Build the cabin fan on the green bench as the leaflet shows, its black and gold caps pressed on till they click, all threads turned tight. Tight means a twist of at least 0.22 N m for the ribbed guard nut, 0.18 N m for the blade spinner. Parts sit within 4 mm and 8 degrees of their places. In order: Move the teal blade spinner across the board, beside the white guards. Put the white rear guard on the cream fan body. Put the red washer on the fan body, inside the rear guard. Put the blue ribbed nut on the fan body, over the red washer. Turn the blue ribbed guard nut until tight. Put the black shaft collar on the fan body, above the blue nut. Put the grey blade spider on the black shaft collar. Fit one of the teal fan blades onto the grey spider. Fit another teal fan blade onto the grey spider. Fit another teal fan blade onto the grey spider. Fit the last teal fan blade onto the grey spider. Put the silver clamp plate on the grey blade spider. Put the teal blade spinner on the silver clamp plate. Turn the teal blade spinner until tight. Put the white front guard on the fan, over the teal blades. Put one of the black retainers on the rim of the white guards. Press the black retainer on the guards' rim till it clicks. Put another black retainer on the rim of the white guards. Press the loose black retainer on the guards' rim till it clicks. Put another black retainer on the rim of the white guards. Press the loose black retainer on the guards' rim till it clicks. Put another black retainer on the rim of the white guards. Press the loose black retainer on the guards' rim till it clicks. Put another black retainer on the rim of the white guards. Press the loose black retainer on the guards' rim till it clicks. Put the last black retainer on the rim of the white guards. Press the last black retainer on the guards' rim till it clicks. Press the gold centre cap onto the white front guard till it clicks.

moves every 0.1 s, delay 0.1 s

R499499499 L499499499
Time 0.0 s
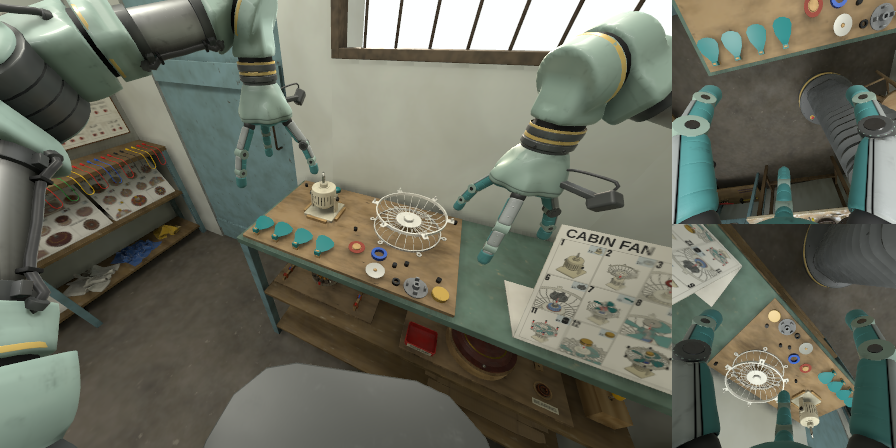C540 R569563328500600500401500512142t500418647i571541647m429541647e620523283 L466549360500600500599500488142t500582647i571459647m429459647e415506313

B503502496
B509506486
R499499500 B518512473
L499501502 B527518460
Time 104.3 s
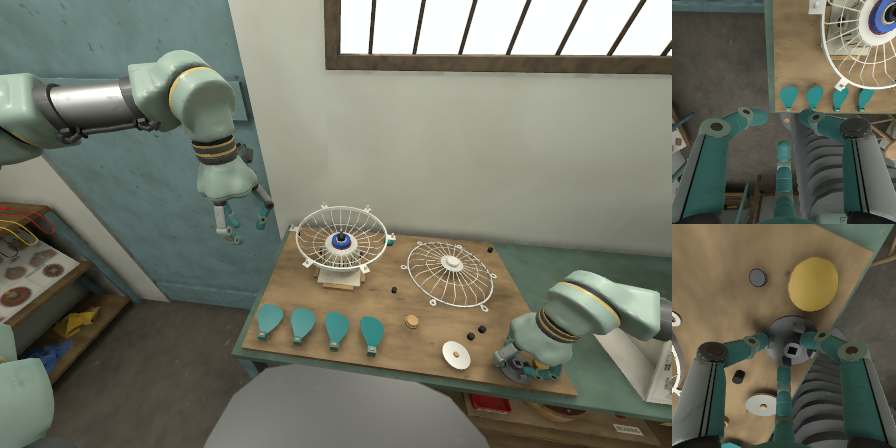C540 R598636300500600500469500405040t500473647i525514647m475514647e642551252 L452571336500600501591499541042t500529646i525485646m474486646e389518303

Rt500504498i493496497m507496497
Rt500510495i485492493m514492493
Rt500514493i481489490m519489490
hold
Ri482490491m519491491
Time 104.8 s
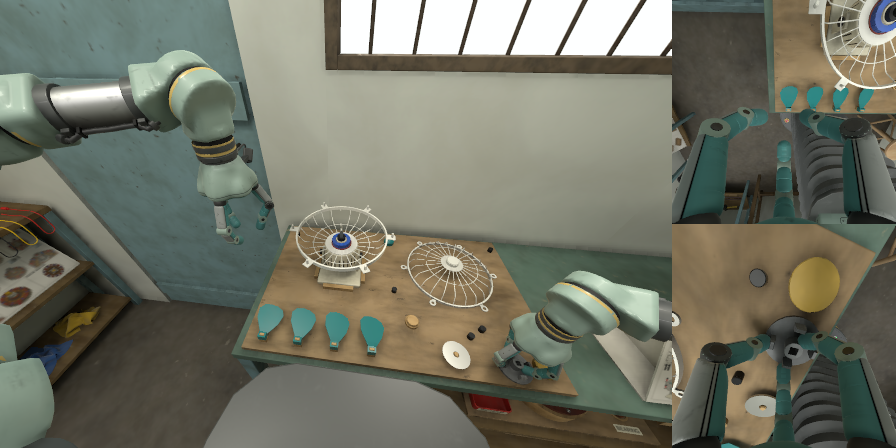C540 R598637300500600500469500405036t500475646i524513646m477513646e642551252 L452571336500600501591499541042t500529646i525485646m474486646e389518303

hold
R499496499
R496482501
R492465504
R481453512501501500500e495480514
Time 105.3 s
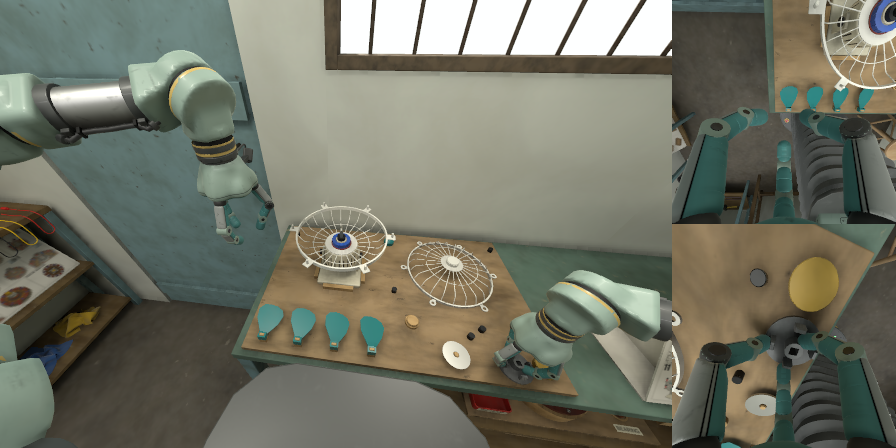C540 R598635300500600500469500405036t500475646i524513646m477513646e642550252 L452571336500600501591499541042t500529646i525485646m474486646e389518303

R471449520e489474529
R460451527
R453456532
R449462534
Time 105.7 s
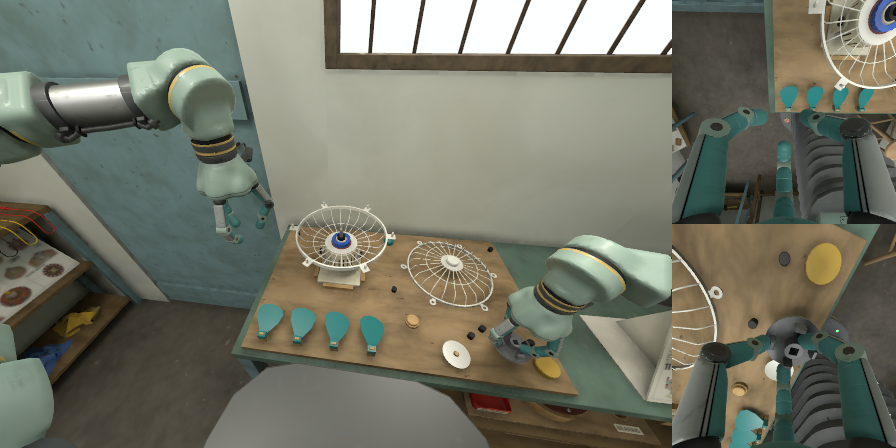C540 R588617308500600501468501405036t500475646i524513646m477513646e637540264 L452570336500600501591499541042t500529646i525485646m474486646e389518303

R447467535
R446469536
R446472537500501501500
R445473537
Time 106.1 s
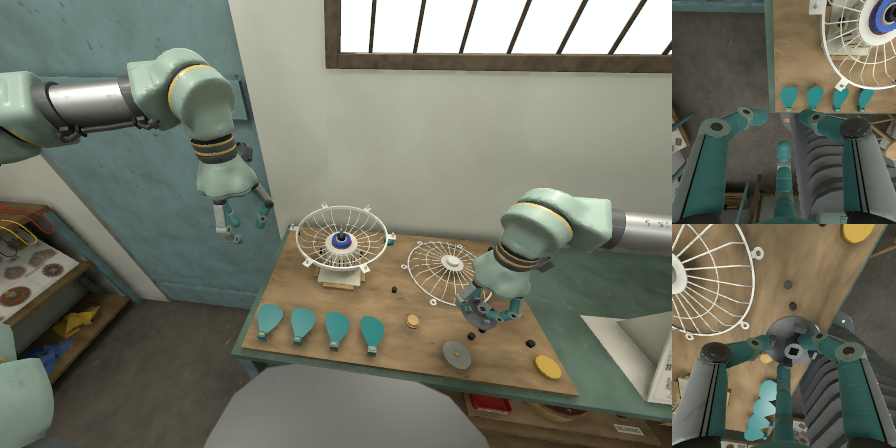C540 R570606320501600500468500405036t500475646i524513646m477513646e624533282 L452571336500600501591499541042t500529646i525485646m474486646e389518303

R445475537e451482547
R444476538
R444477538
R444478538
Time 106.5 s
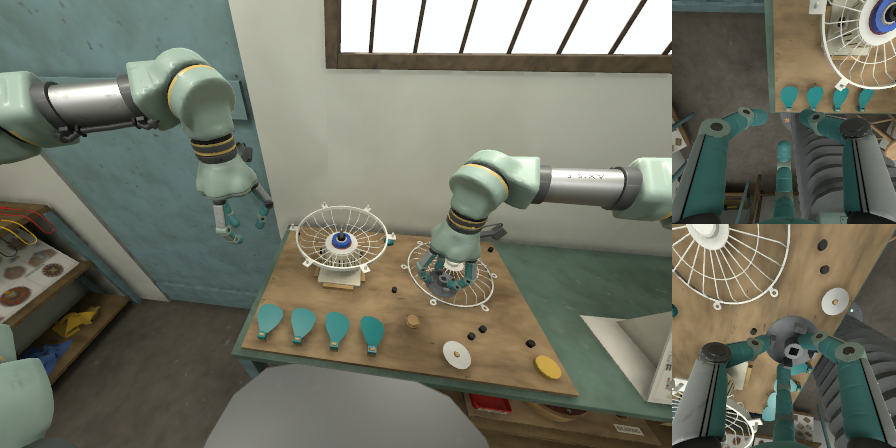C540 R551598333500600500468500405036t500475646i524513646m477513646e607527297 L452571335500600501591499541042t500529646i525485646m474486646e389518302

R444479538
R444480538500501500500
R444481538t500512495i481491491m519492491
R444482538
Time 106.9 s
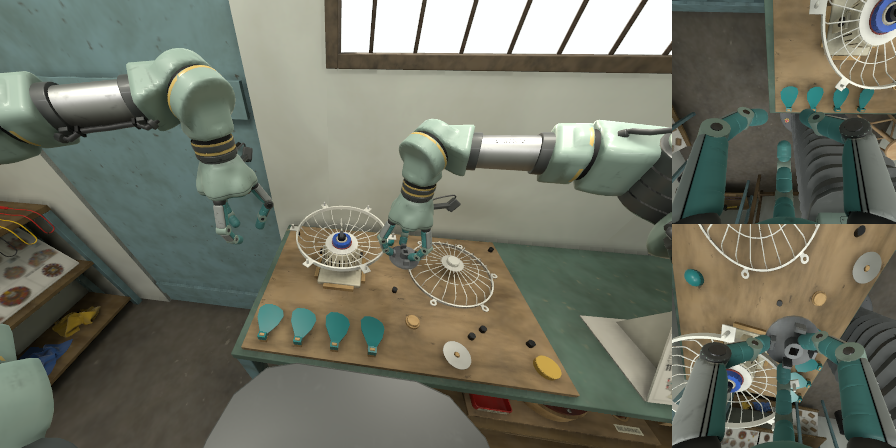C540 R531591346500600499467500406036t500475646i524513646m477513646e586524308 L452571335500600501591499541042t500529646i525485646m474486646e389518302

R443484539
R443487539
R445491537
R454500531
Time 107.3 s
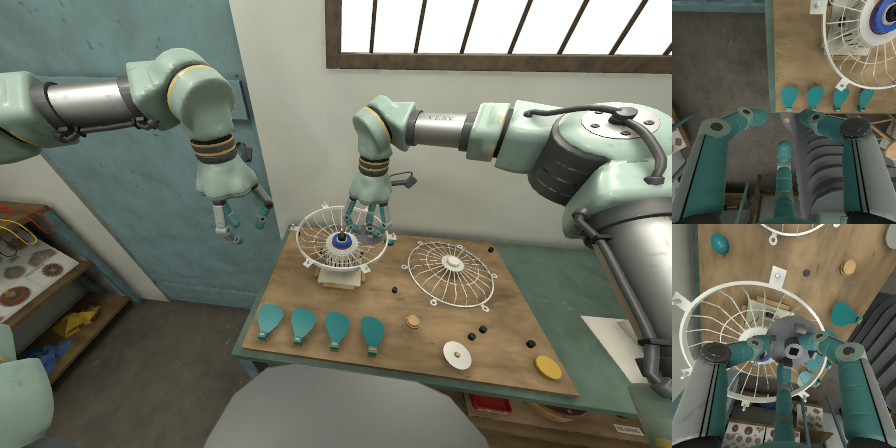C540 R514587358500600499467499406036t500475646i524513646m477513646e568523312 L452571335500600501591499541042t500529646i525485646m474486646e389518302

R465508524
R480509514
hold
hold
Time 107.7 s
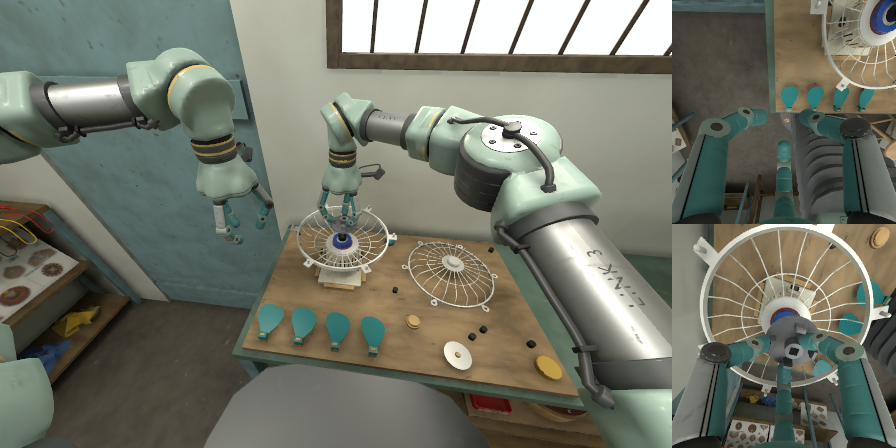C540 R500588367500600499467499406036t500475646i524513646m477513646e548528315 L452571335501600501591499541042t500529646i525485646m474486646e390518302

hold
R501499498501501500500
R501499498
hold
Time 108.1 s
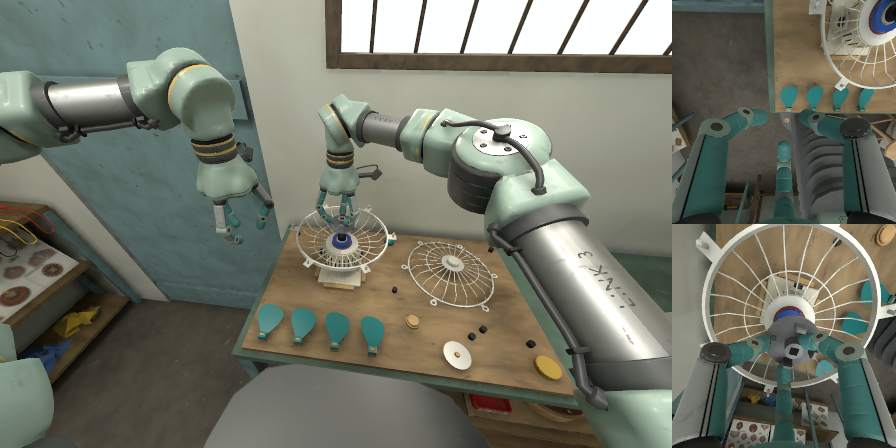C540 R500589368500600500466500406036t500475646i524513646m477513646e547528315 L452571335500600501591499541042t500529646i525485646m474486646e389518302

hold
R502499498500499501500
R503499499499499501500
R503500499498499501500
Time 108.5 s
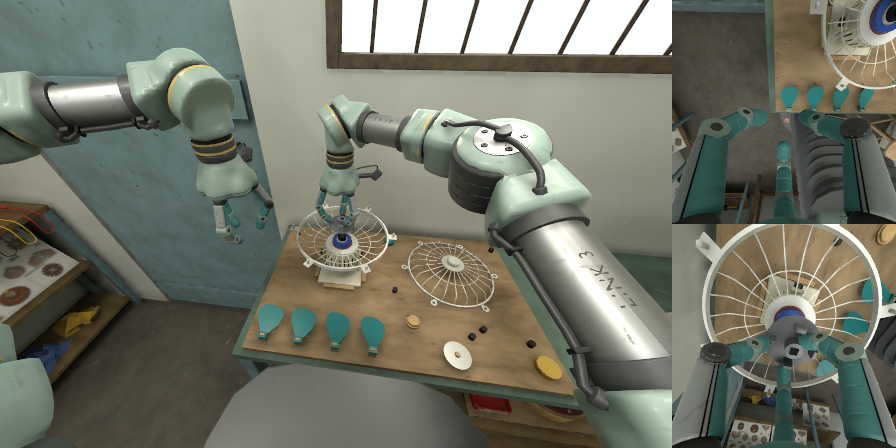C540 R500589368500600500467500406036t500475646i524513646m477513646e547528315 L452571335501600501591499541042t500529646i525485646m474486646e390518302

R502502499
R501504498
R501505498
R501506498
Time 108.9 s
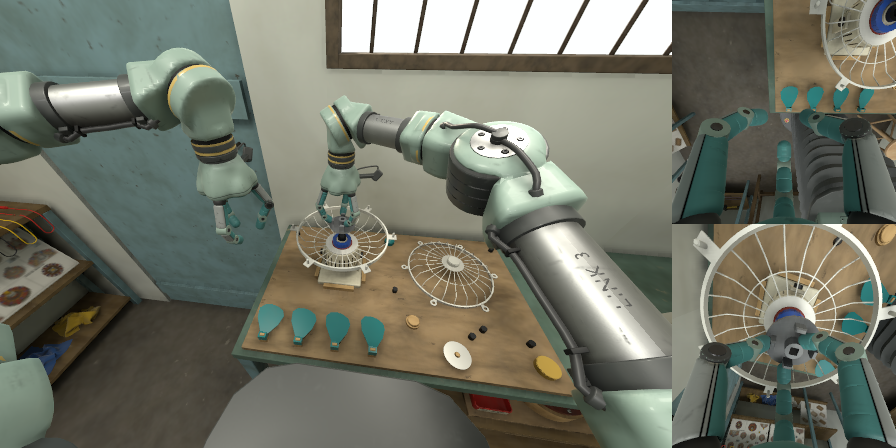C540 R500590368499600498467498406036t500475646i524513646m477513646e547529315 L452571335501600501591499541042t500529646i525485646m474486646e390518302

R502506498m520493491
R501506498
R501505498
R501505498
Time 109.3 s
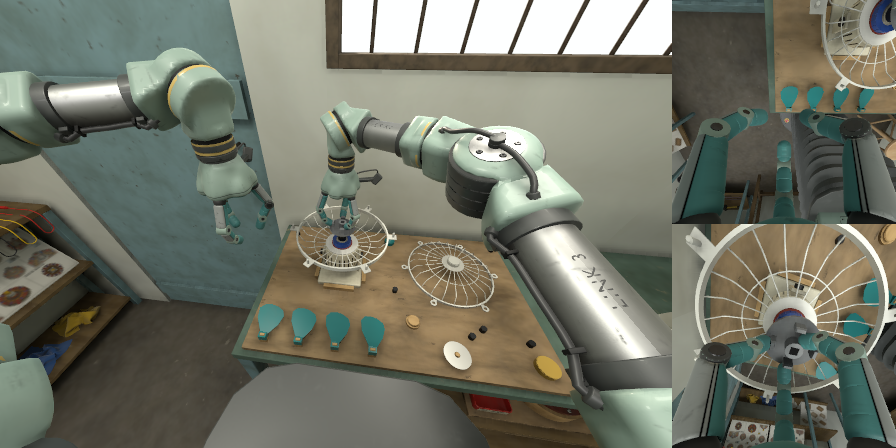C540 R500592368499600498467498406036t500475646i524513646m477514646e547531315 L452571335500600501591499541042t500529646i525485646m474486646e390518302

R501505498
R501506498
R501506498
R501506498
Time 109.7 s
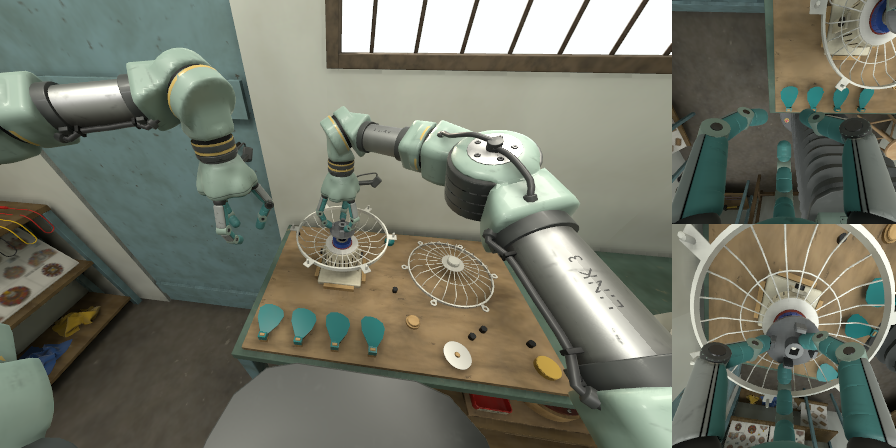C540 R500595368499600498467498406036t500475646i524513646m477514646e547532316 L452571335501600501591499541042t500529646i525485646m474486646e390518302

R502505498t500511496i479491490m519491491
R502505498
R502505498
R501505498
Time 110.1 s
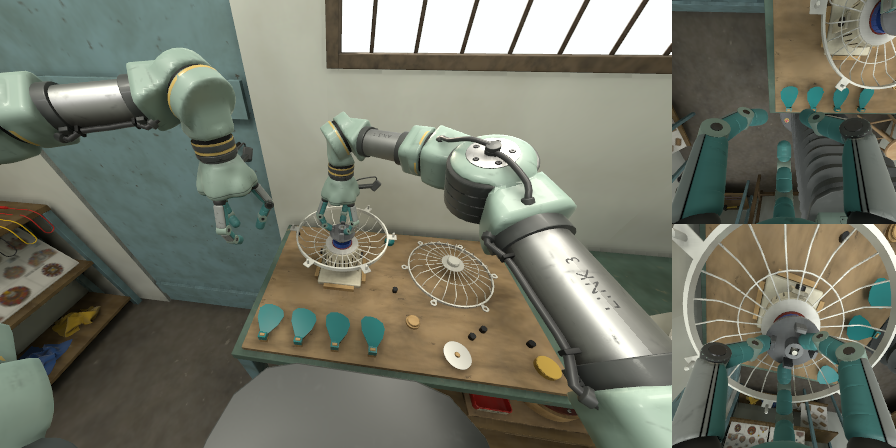C540 R500597368499600498467498406036t500475646i524514646m477513646e548533316 L452571335501600501591499541042t500529646i525485646m474486646e390518302

R501506498
R501505498
hold
hold
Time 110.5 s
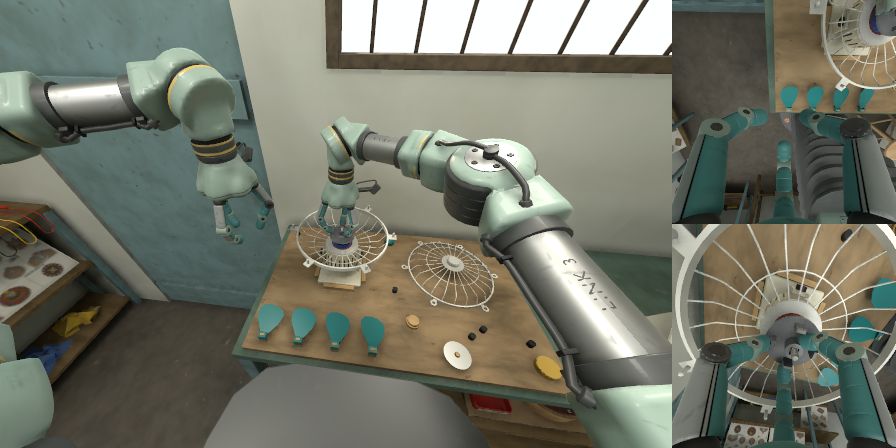C540 R500599368499600498467498406036t500475646i524514646m477513646e548534316 L452571335501600501591499541042t500529646i525485646m474486646e390518302

hold
R501499498500499500500t500506498i490495496m510496496 L501512491t500503500i502499500m498498500
Rt500501500i499500500m501500500 L502526483499500500500
Rt500498500i501501500m499501500 L502542474498500500500i502499500m498499500
R501497498t500497500i502501500m498501500 L502551471497500501500
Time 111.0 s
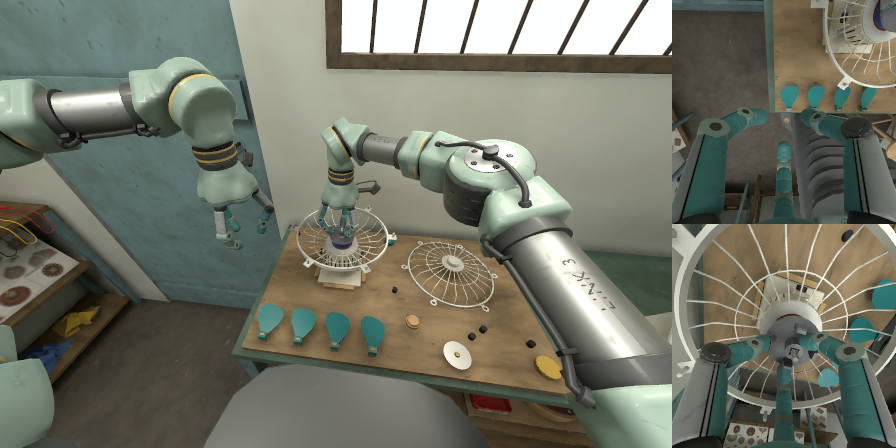C540 R500599368499600498468498405039t500475646i525514646m476514647e548534316 L452576332500600500591500541046t500531646i527484646m473484647e388522303

R501484498t500496500i503501500m497502500 L503558469496501501500
R504468496t500493500i506503500m494503500 L503560469496501501500
R511457489t500493500i505503500m495503500 L503561468496501500500
R521456479i503502500 L503560469496500500500
